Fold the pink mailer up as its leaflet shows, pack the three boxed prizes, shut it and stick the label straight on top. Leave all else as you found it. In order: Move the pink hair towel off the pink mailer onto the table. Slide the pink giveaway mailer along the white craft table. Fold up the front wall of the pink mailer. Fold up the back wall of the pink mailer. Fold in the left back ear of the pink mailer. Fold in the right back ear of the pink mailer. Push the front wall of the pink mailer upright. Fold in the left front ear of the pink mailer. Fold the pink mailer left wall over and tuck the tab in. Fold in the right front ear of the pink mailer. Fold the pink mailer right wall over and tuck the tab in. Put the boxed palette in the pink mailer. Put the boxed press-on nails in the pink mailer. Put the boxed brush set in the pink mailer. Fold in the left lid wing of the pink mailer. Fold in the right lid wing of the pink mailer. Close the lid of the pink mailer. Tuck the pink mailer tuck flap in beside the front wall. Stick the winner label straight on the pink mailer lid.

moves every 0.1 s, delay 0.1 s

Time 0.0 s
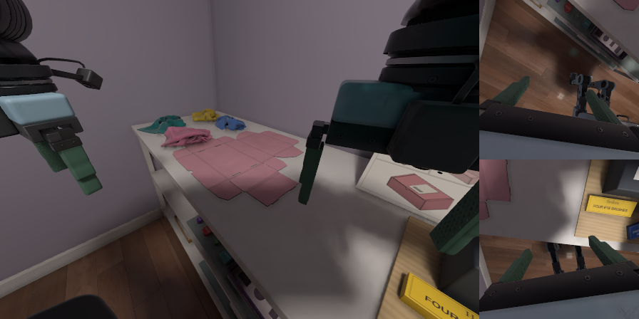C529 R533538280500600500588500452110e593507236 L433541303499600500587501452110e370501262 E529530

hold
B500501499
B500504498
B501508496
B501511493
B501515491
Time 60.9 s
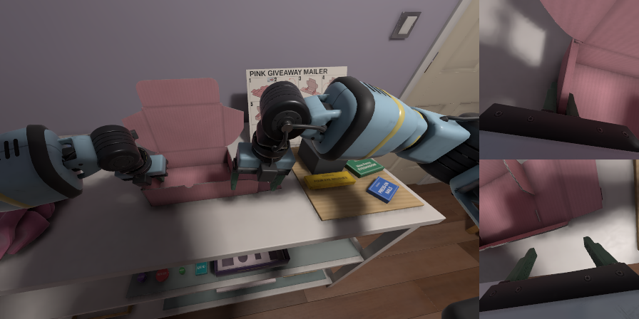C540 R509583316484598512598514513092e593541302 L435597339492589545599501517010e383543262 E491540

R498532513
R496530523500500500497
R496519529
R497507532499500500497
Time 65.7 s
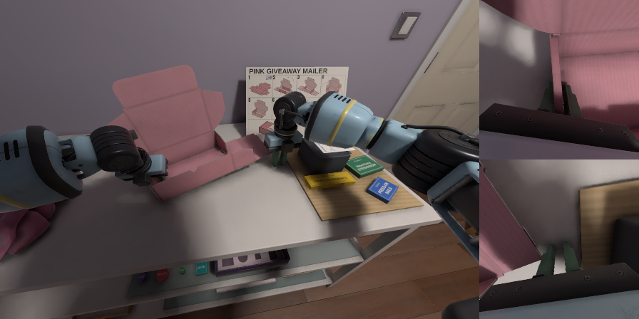C540 R534601359500600500597500524015e589548303 L435597340493589546598499518018e383544262 E491540

R500503501500500500497
hold
R499503501499500500497
hold
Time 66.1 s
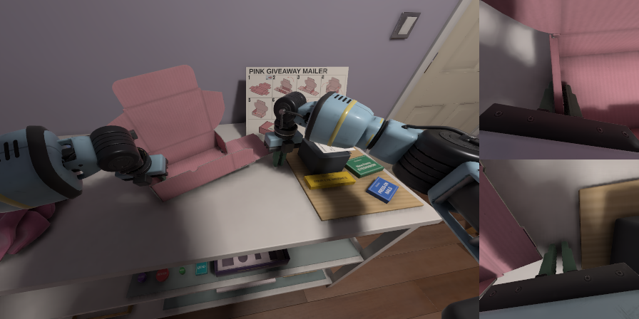C540 R535601359500600501597500524009e589548303 L435597340493589546598499518018e383544262 E491540

R499503500500500500497
hold
hold
R500484497 L499508500502500502510
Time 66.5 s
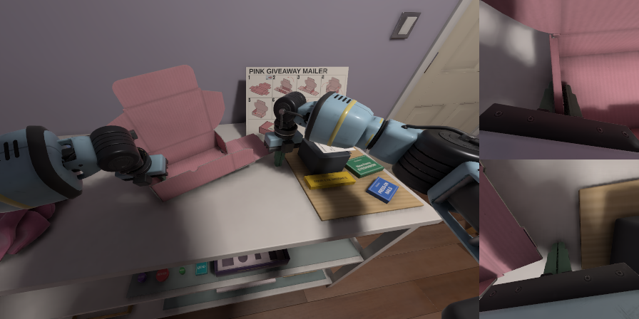C540 R535601359500600501597500524001e589548303 L435597340493589546598499518018e383544262 E491540

R500465492 L499502501
R496455482 L499500501
R491459471500501501500e512479495 L499501501
R485464463502502503500
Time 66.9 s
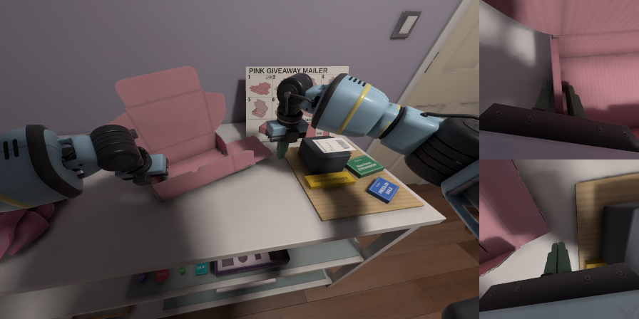C540 R534586353500600501597500524000e591543302 L435596340492588546598500518028e383544262 E491540

R481472458503503504500 L499502500502501500494
R476483456503503505500
R471492455503503506500 L498503500501500500494
R467498454503503506500
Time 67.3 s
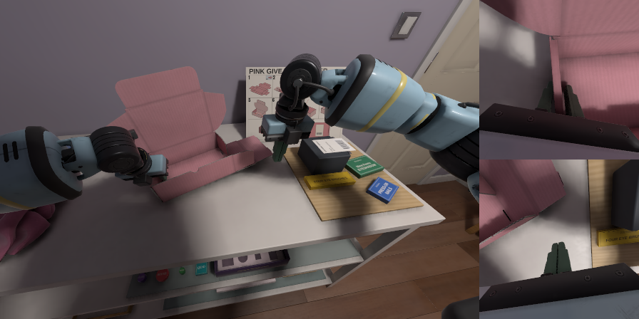C540 R525576335493600506598505520000e597538299 L435597340492588547599500517018e383544262 E491540

R468500456503503506500 L499503500500500501494
R473502463502503505500
R479502472501503504500e494496502
R488501485e497496501 L498503501501500500495
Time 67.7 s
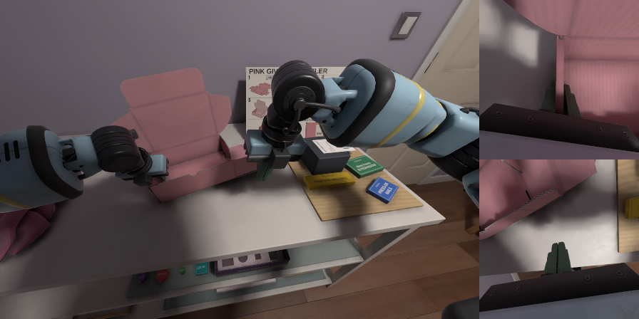C540 R512576317486598511598512516000e596538300 L435597340491588547599501517014e383544262 E491540

R496500495500500501500e498501501
Re501501500 Le499499499
hold
L498503501501500500497
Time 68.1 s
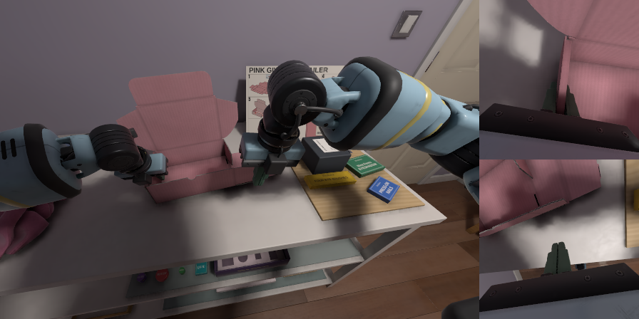C540 R511575314484598512598514515000e595536300 L435596339491588547598500518011e383543262 E491540

L498503500501500500497
L498503500501501500497
hold
R500500500
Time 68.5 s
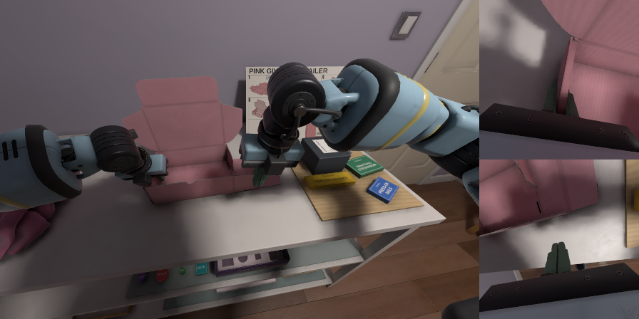C540 R511575314484598512598514515000e595537300 L435596340492588547598500517009e383543262 E491540

R500499499
hold
hold
hold
R497510508500499500500 L499506501
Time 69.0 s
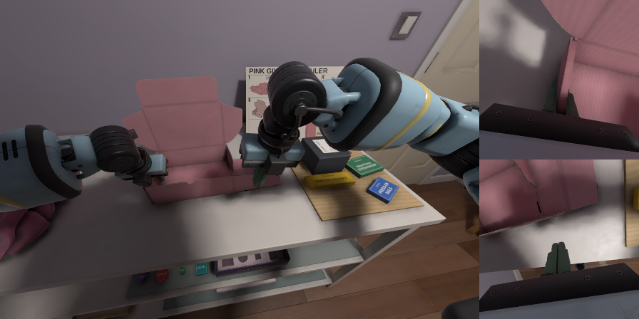C540 R511575314484598512598514515000e595537300 L435596340492588547598500517009e383543262 E491540

R495522516 L499510501
R496533515500498500500 L500513502
R497538512500498500500 L500516502
R497538517
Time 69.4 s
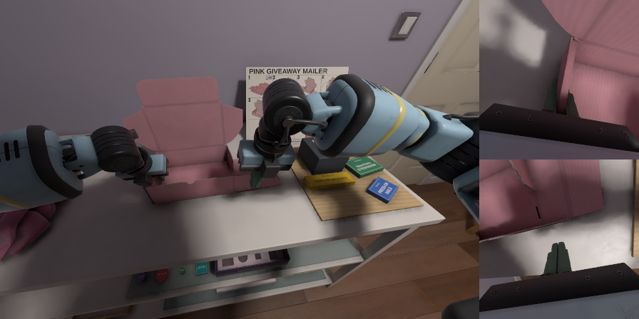C540 R509583319484598512598514517000e594541301 L435596340491588547598500518009e383543263 E491540

R495533525
R495520530 L499517501
R495506532
R490501532499499500500
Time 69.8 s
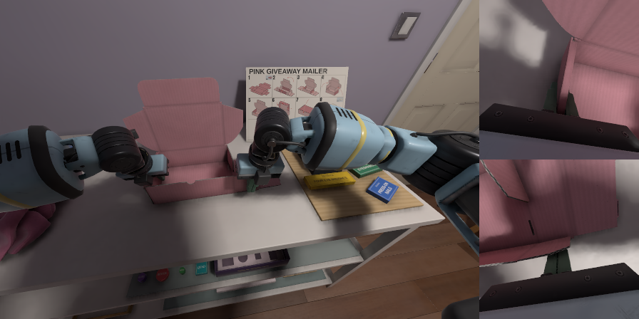C540 R508596326484598511597514518000e591549302 L435596340491588547598501518009e383543263 E491540

R483502531497499499500
R473503523495500499500
R466503514495500499500
R465503505495499499500
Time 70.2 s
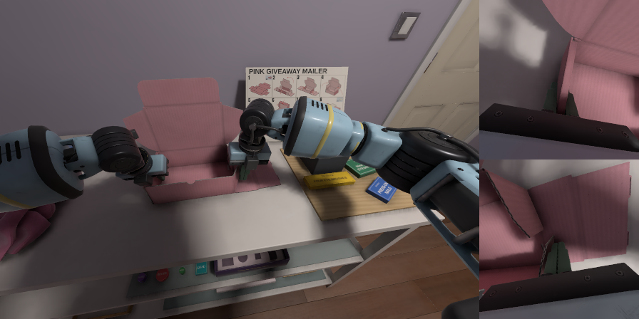C540 R500597340485599506597514518000e579549305 L435596340491588547598501518009e383543263 E491540

R468503497496499499500
R473503489496500500500
R478503483497500500500
R484502483
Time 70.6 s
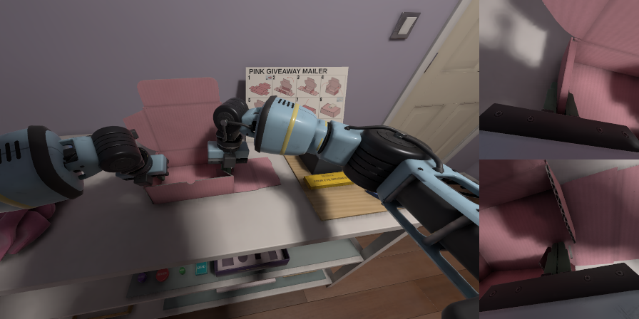C540 R487598338486599499597514518000e564549306 L435596340491588548598501518009e383543263 E491540

R490502485
R495502490
R499501496
R508501513
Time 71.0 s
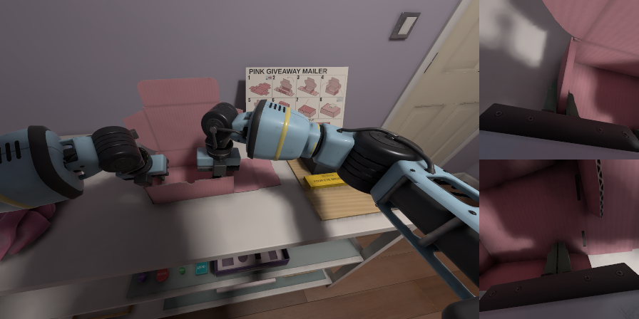C540 R482598331486599498597514518000e562550306 L435596340491588548598501518009e383544263 E491540

R518501529
R528501528
R535500520e526494500
R544494519500499498500e530491499
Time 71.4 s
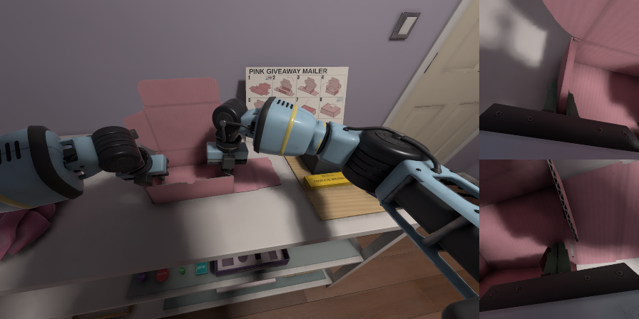C540 R489598339486599498597514518000e566550306 L435596340491588548598501518009e383543263 E491540

R549487523501497496500
R552489527501497495500
R552493530501497494500
R551497531501497494500
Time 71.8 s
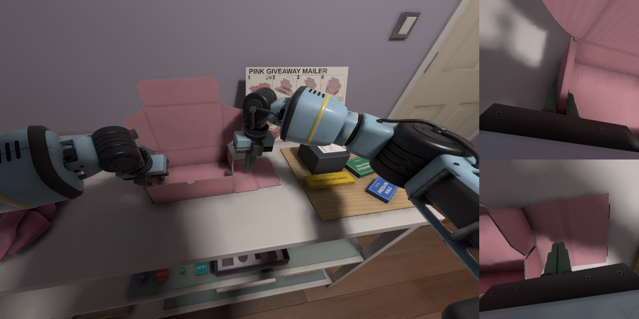C540 R507595347490599499597510521000e579546305 L435596340491588548598501518009e383543263 E491540

R549500531501497495500
R538512526501497496500
R524523519500498496500
R511523511
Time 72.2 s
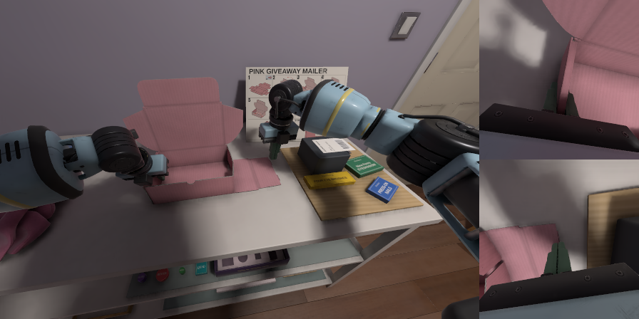C540 R531595361498600500596502526000e584545304 L435596340491588548598501518009e383543263 E491540

R502514504
R499507501
hold
hold
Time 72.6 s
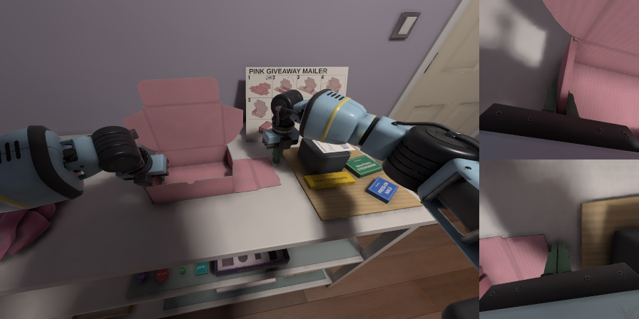C540 R534601363500600500596500527000e584547304 L435596340491588548598501518009e383543263 E491540

R496501500500501500500
R493500498
R491500498500501500500
R491500500501501500500
